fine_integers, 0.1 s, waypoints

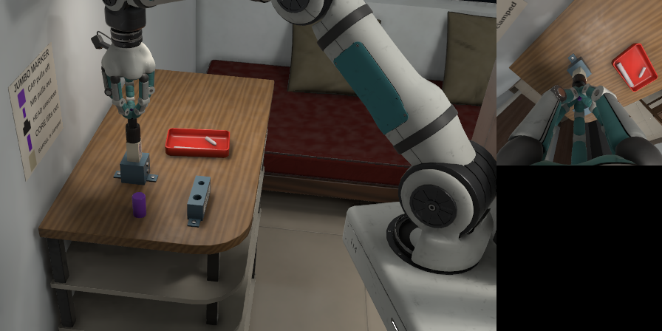R 496 -497 172, 0 0 -100, -95 32 0, 4, tips 0 -9 147, 9 -3 147, 6 8 147, -6 9 147, -10 -3 147. Camera 522 640 813, -20 -80 -57, -98 21 5
49595,-49700,17163,-18298,25526,-14,426,0,-931,14692,930,-328,14710,643,813,14740,-604,885,14678,-960,-313,14699

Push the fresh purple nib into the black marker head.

49634,-49725,17214,-18302,25528,51,98,0,-1026,14693,927,-326,14809,645,719,14745,-608,793,14686,-865,-308,14703
